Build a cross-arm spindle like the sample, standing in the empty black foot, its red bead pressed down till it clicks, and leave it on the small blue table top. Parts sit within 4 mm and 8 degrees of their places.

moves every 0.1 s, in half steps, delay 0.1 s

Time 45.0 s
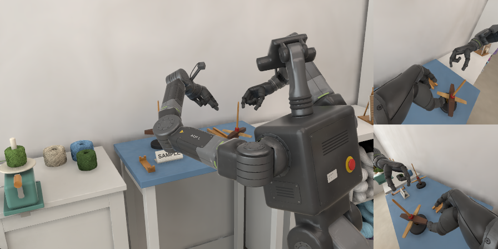C519 R564619658457567440419501559028t515517625i515577625m506543574r490540566l479539560e593550609 L525610634568573496495499400028t515483625i515423625m507457574r490460566l479461559e484604539

done
